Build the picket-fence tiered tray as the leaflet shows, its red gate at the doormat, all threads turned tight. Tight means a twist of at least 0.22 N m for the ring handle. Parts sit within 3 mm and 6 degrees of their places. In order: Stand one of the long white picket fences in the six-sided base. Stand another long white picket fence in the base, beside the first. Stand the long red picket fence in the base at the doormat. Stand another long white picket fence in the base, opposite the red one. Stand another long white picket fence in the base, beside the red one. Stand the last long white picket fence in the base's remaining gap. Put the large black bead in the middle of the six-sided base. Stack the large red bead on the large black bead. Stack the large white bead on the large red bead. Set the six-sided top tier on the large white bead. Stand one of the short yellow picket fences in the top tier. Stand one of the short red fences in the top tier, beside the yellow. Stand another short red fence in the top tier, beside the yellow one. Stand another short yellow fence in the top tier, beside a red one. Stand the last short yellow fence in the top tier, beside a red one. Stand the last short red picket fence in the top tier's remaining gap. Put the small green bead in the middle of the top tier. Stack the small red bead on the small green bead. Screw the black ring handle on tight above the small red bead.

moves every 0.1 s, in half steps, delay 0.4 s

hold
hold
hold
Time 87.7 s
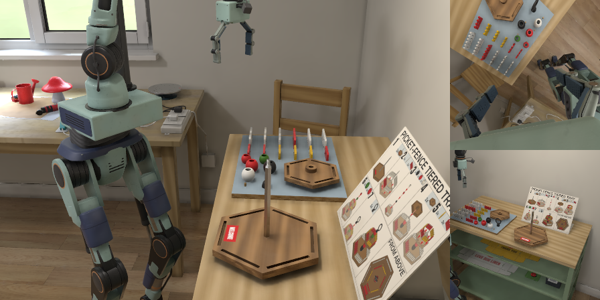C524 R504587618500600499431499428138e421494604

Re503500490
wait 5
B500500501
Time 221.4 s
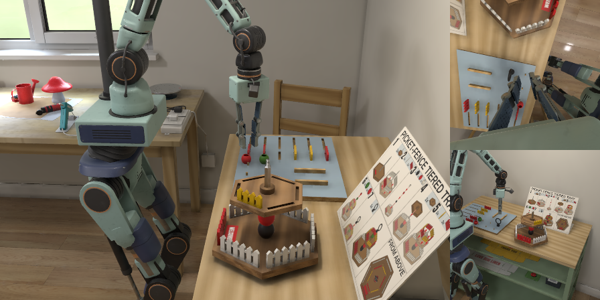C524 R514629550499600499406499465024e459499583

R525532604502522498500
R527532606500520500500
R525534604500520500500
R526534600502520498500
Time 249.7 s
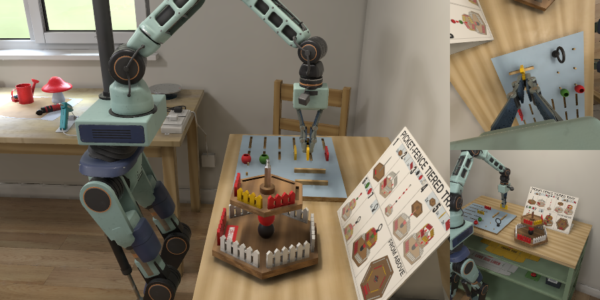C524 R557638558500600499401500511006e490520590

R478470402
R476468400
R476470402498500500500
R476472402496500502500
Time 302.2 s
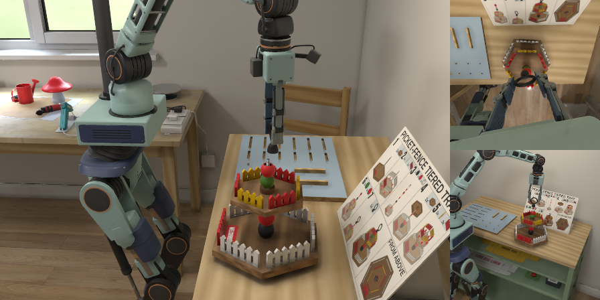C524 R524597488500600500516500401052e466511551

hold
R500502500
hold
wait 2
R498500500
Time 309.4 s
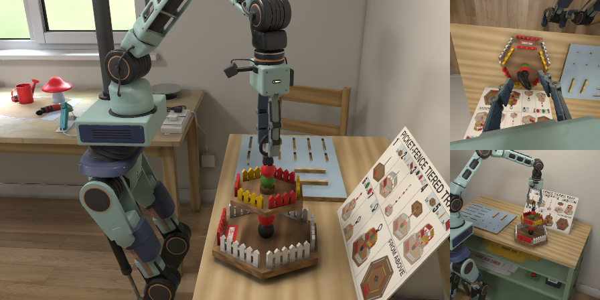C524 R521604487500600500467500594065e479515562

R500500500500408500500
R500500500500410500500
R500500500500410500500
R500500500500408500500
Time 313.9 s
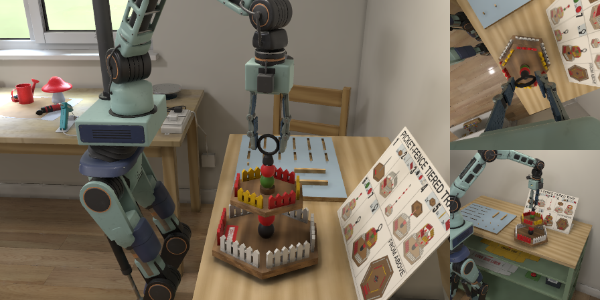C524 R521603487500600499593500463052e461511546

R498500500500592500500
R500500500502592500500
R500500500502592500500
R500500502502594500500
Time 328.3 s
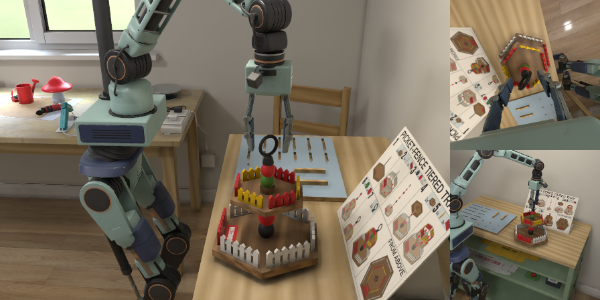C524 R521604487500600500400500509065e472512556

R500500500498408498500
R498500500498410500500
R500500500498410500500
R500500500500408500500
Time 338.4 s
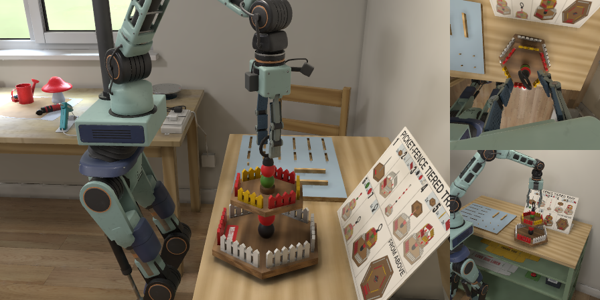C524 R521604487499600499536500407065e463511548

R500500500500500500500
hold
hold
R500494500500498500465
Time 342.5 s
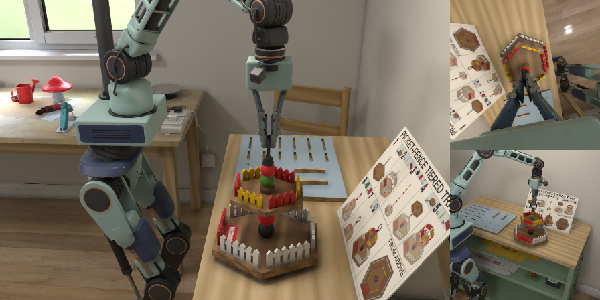C524 R521602487500600499401500512006e471512556

hold
hold
R500500500
hold
hold
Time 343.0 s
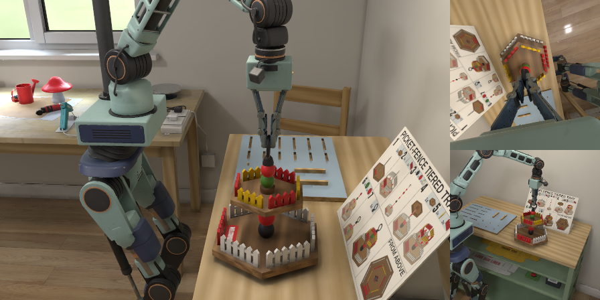C524 R521602487500600499401500514007e471512556

hold
R500500500500500500533
hold
hold
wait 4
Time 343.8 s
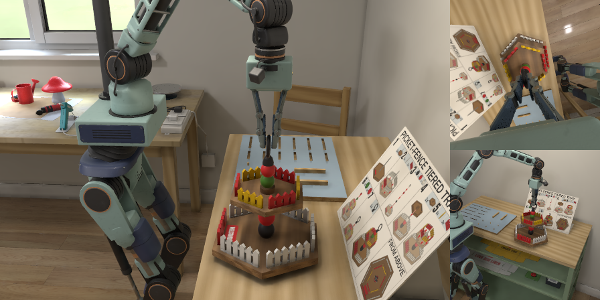C524 R521602487500600499401500514013e471512556

R500490500500502500500
R500476500500504502500
R498452502
R496432504500500500540
R485428513
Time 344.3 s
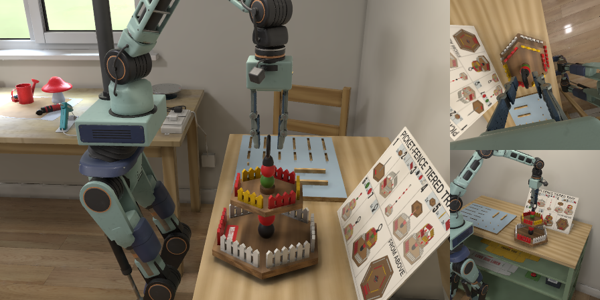C524 R521602487500600500401500514040e471512556

R474440524
R470456530
R474472526
R483484519
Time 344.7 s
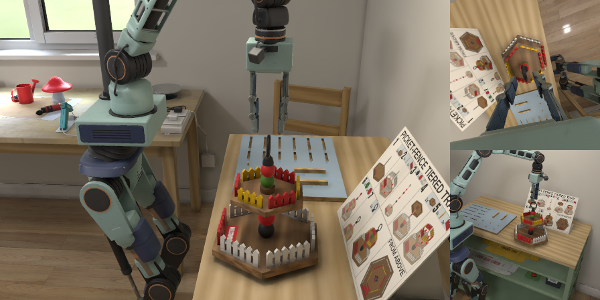C524 R521590487499600499401499515048e470510558

R489490511
R492492507
R496496504
R498498502
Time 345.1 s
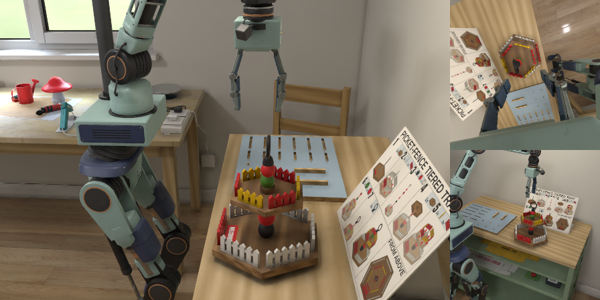C524 R515582493500600499401500515080e463504563

hold
hold
hold
hold
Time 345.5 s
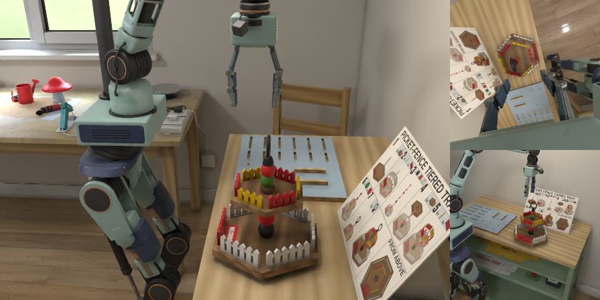C524 R513580494499600499401499515080e461503565

hold
hold
hold
hold
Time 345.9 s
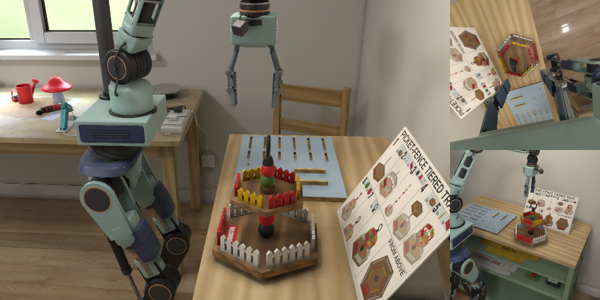C524 R513580495499600499401499515080e461503565

hold
hold
hold
hold
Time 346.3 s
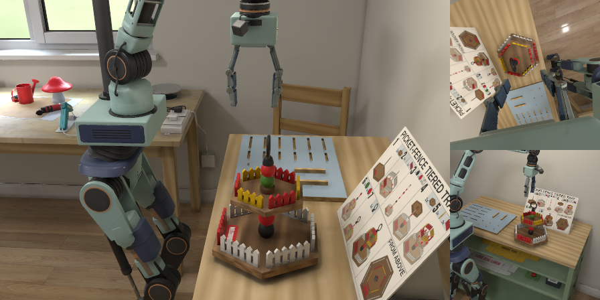C524 R513580495499600499401499515080e461503565

done
